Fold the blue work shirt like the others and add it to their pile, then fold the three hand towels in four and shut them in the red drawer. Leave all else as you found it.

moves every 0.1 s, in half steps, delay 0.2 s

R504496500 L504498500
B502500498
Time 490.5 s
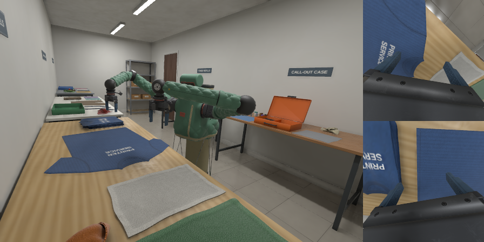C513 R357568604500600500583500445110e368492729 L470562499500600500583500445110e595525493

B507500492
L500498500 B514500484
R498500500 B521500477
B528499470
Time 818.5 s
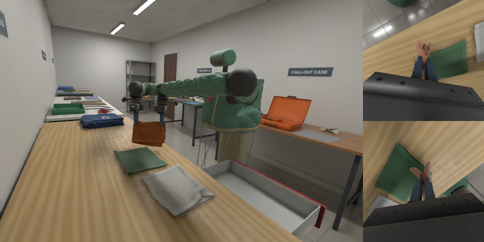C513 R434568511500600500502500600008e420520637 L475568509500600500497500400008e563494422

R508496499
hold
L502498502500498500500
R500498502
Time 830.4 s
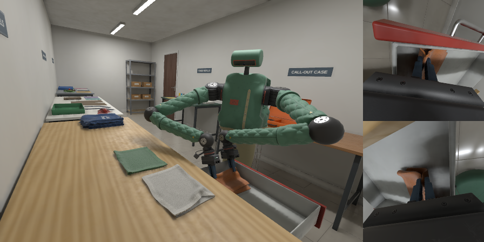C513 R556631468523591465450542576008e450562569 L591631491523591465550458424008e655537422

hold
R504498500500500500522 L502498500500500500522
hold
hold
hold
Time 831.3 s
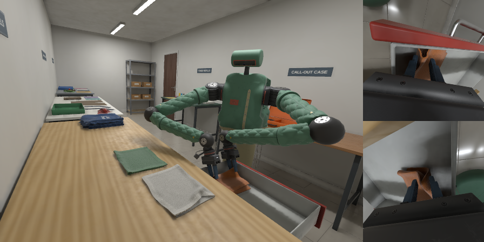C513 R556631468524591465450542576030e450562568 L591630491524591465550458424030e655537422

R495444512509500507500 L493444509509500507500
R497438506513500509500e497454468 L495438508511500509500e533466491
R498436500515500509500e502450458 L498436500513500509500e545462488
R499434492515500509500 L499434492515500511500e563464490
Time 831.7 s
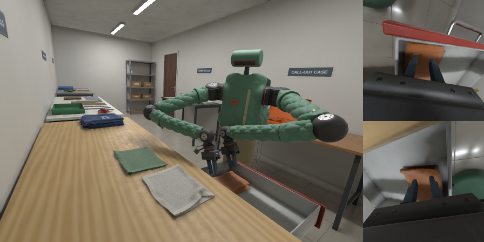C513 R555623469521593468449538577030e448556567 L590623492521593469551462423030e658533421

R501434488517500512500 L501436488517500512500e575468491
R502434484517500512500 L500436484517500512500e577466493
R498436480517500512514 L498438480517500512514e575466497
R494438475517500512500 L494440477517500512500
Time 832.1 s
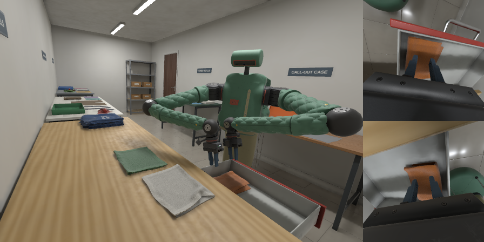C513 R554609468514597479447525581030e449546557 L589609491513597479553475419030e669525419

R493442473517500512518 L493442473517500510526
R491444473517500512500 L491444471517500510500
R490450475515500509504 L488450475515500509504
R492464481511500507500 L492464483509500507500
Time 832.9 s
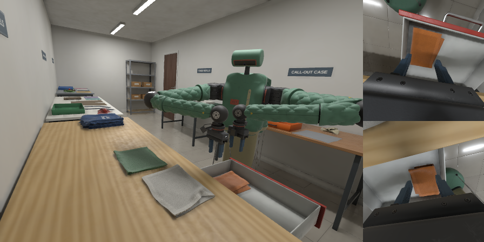C513 R551589458501600500445501584060e455530540 L586589482500600500555500416060e693516419

hold
L500498502
R500498502
R498498504 L498498504
L498498504
hold
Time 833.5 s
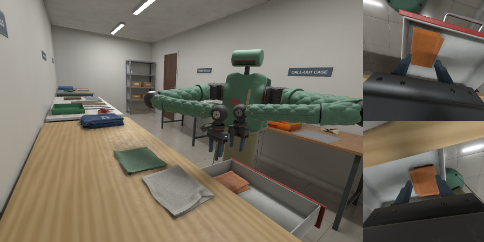C513 R551589458500600500445500584060e456530540 L586589481500600500555500416060e693516419

hold
R496498502 L500502498
R486496503 L499506494500500500497
R472492503 L497514486
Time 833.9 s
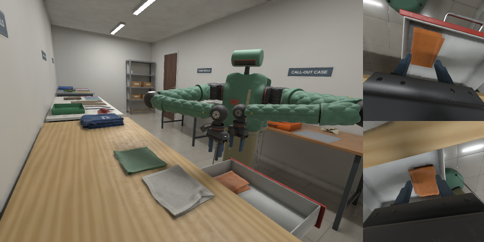C513 R551589459500600500445500584060e455530540 L586589482500600500555500416060e693516419

R459488504 L496520478
R445486505 L497528466
R433486504 L496534457e516514502
R429486505e478488540 L496538455500500500495
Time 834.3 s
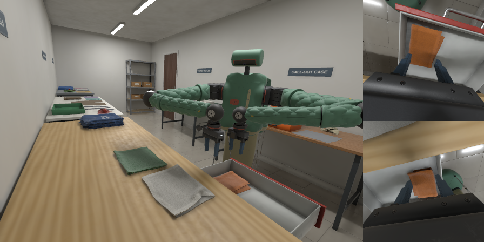C513 R544588459500600500445500584060e453529544 L585593477500600500555500416058e694518419

R425484505 L494538453498498500492
R425482505 L494538453
R427484505 L496538455
R423484505 L496538455
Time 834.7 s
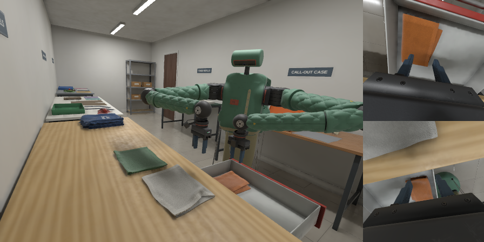C513 R529585459500600500445500584060e447526554 L584602467501600500555500417049e697521420

R423484505 L496540459500502502497
R427486503 L497538470
R425486503e489490529 L498536476
R426488501 L499536486
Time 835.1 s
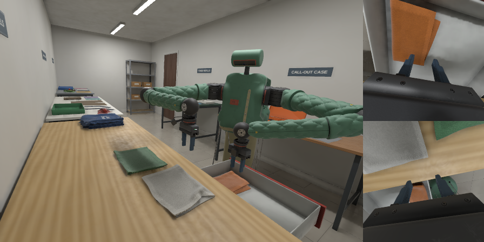C513 R512582460500600500445500584060e443525564 L583611458500600500555500416046e699525421

R426490501 L501536492e488520501
R423492503 L501536494e490514499
R427492503 L500532496e488518501
R426492501 L502534498
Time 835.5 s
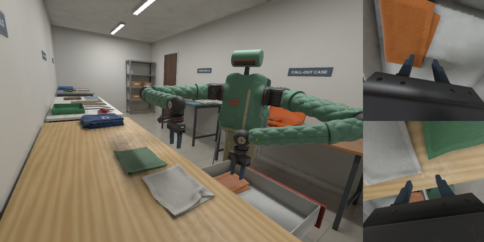C513 R496581460500600500445500584060e440523573 L582619455500600500555500416046e699529421

R428492501500500500503 L502534498
R426492501 L502534496
R425494503500500502507 L502534498
R425494503 L502534500
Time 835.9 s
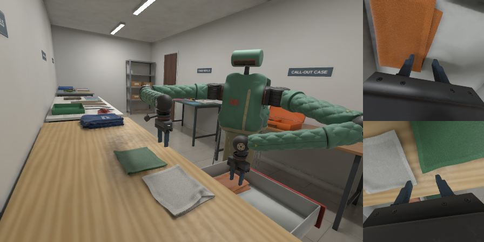C513 R480580461501600500445500584060e438522579 L582627454500600500555500416046e698533421

R427496505500500500505e497496512 L502534500
R427496505 L502532498e486516501
R429496505500500502503 L504532500
R443496505 L502524500
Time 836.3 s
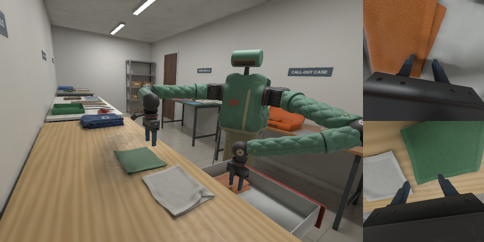C513 R463580461501600500445500583072e437521585 L582635454500600500555500416046e697537422

R453498506 L504524502
R468494501 L502512500
R482496500 L502508500
R494498501 L502508500
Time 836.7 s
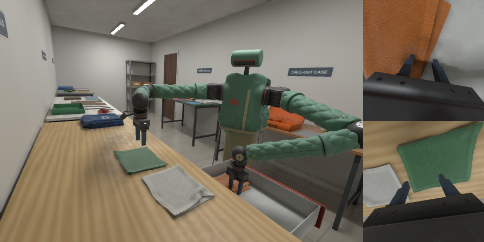C513 R451579462500600500445500583075e436520588 L582640454500600500555500416046e696540422

hold
R502496500
hold
L502506500498498498500
hold
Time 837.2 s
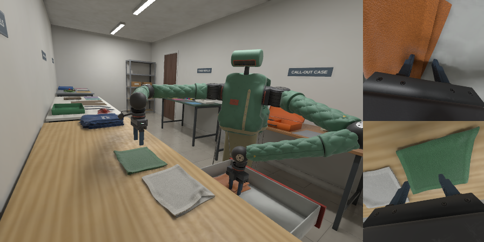C513 R449580462500600500445500583075e436521588 L582640454499600501555501416046e697540422

R504494498
hold
R504494498
hold
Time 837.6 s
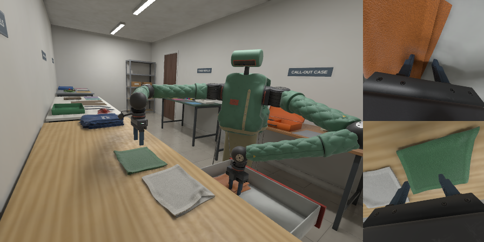C513 R449579462500600500445500583075e436521588 L582640454500600501555501417046e696540422

hold
hold
L502506502504500502495
L500508504509500507490
L499508506511500509500
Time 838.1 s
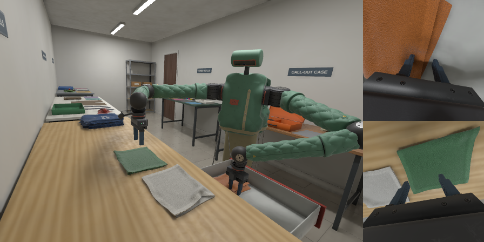C513 R449579462500600500445500583075e436520588 L582640454500600501555501416046e696540422

L502506504511500509495
L499506506
L499504506502498500493
L499504508
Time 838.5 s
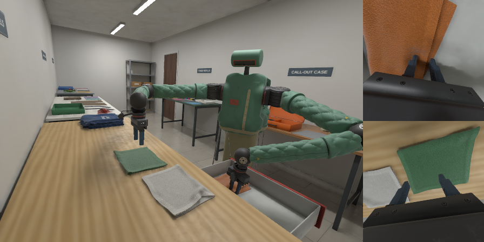C513 R449579462500600500445500583075e436520588 L581640454494599509554511417031e701542423

L499504506500500500496
L499504506
L499504506498500500494
L499504508
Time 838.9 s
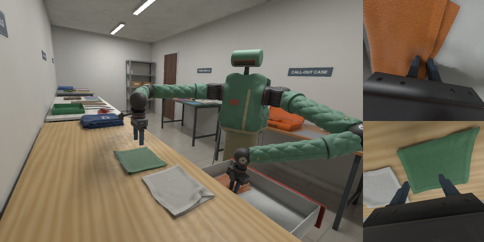C513 R449579462500600500445500583075e436520588 L581640455493599511555513417021e701543423

L499504508498500500492
L497504508500500500492
L497504508500500498495
L499504508
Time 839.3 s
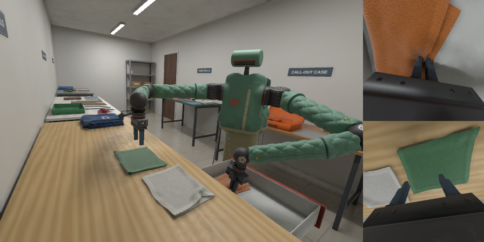C513 R449579462500600500445500583075e436520588 L580640457493599510555512417008e700543423

hold
hold
hold
L502498502500500500490
L502490504498500500500
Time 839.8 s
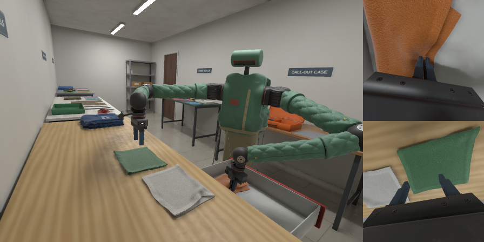C513 R449579462500600500445500583075e436520588 L580640457494599510555512417004e699543423

L499478506e484490496
L497464510496500498500e478482494
L495456512496500498500e476480494
L493456515494500497500
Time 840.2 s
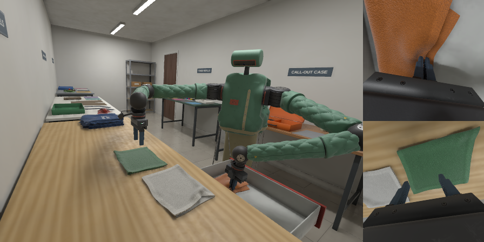C513 R449579462500600500445500583075e436520588 L579638458494599509555511417003e698542423

L490458517494500495500
L490458521494500495500
L488460521494500495500
L488462521494500497500
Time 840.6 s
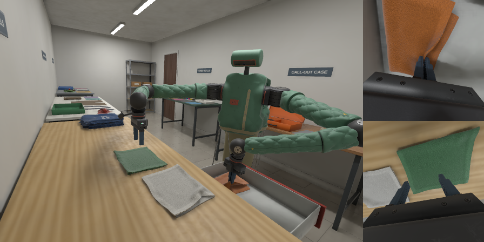C513 R449579462500600500445500583075e436520588 L577630461496600506555507417003e695537421

L488464523494500497500
L488466521496500496500
L493474515496500496500
L495480510
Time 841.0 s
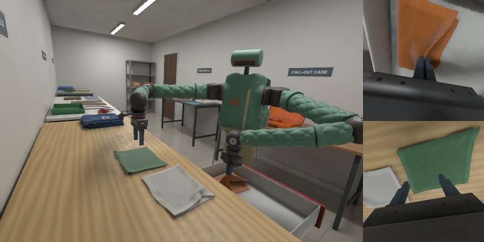C513 R449579462500600500445500583075e436520588 L574622465499600501555502416003e689534420

L499490506
hold
hold
hold
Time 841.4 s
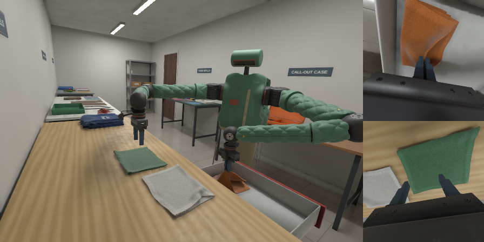C513 R449579462500600500445500583075e436520588 L573618467501600500555500417003e685532420

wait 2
L504498500e494498499
hold
L504496500
hold
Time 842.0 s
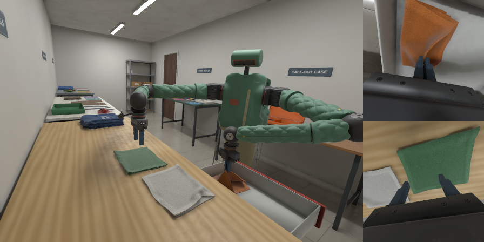C513 R449579462500600500445500583075e436520588 L573618467501600500555500416003e685532420

hold
L504502496502500502500
L507508493504500504500
L511516489507500507500
L513522485511500507500
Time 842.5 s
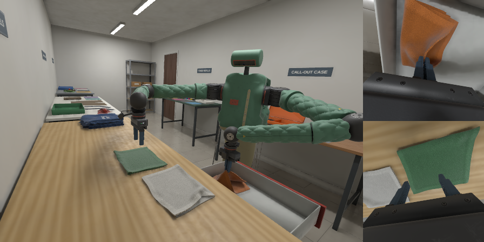C513 R449579462500600500445500583075e436520588 L573618467500600501555501416003e686531420

L516526479513500509500
L516528479515500511500
L516530481515498511500
L514530483515498511500
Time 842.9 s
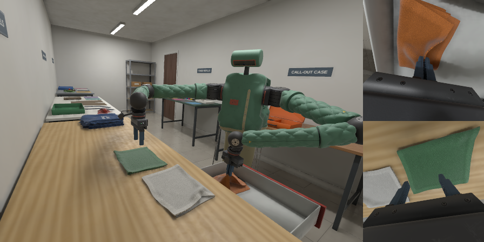C513 R450579462500600500445500583075e436520588 L576623464495600508555510417003e694535421

L511532485517500512500
L509534487517500512500e527526511
L509534491515500511500
L509532493515500509500
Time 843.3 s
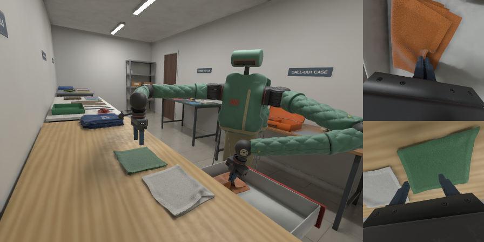C513 R449579462500600500445500583075e436520588 L578630460487597520554524419003e704541424

L507524495511500507500
L504512496508500505500
L504504500
L502500500
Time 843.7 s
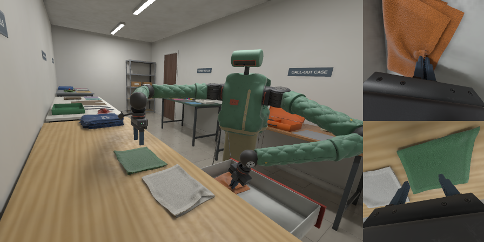C513 R449579462500600500445500583075e436521588 L579636458481594529552535422003e709546426

hold
L502498500
R504496500500500500460 L502498500500500502522
R504496500500500500460
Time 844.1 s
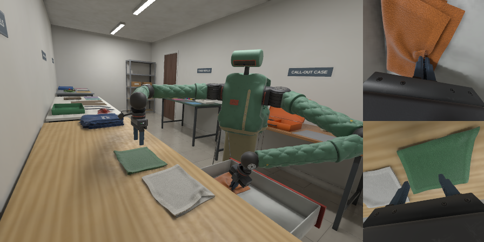C513 R449579462500600500445500583075e436520588 L579638458480593531551537423003e710546426

R502496502500500500460
R502496502500500500478
hold
hold
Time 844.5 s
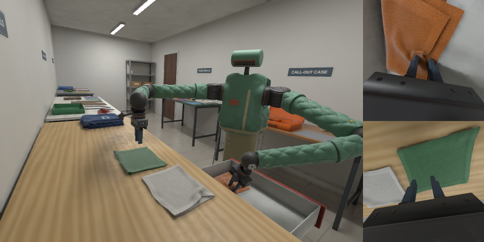C513 R449579462500600500445500583028e436521588 L580638458479593531551537423025e710546426

R504496500500500500504
R514494499 L504496500
R526494498500500500514 L504492496
R548492499 L507488495498500498500
R566490498500500500512 L509486491
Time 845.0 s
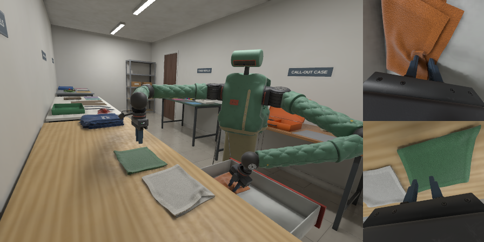C513 R451579461500600500445500583038e436521588 L580638458479593531551537423025e710546426

R577488497 L509484491496500498500
R579490495500500500508 L509482489
R581492494e508498463 L509482491496500498500
R579496491 L511482493496500498500e494490497
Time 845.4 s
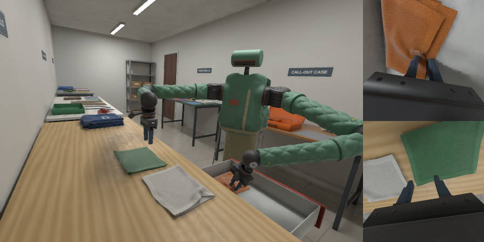C513 R462578461500600500445500584052e437521585 L581635456481594530552535422025e711545426

R580498487e513506453 L508480497494500497500e494484495
R582500486500500500496 L506476499494500497500
R578508485 L508482503494500495500
R576504481 L508478501494500495500
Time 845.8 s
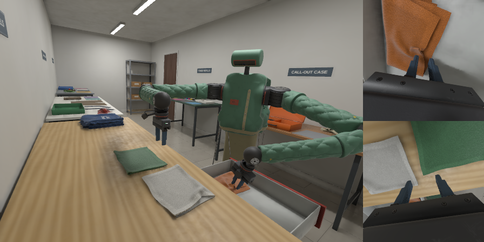C513 R481577458500600500445500583060e438520579 L583631454482595526552531421025e712541426

R576506481 L508478501494500495500
R578506481500500500496e519508444 L508478501492500495500
R578506481e522508442 L508478501492500495500
R578506481e524512440 L508478501494500495500
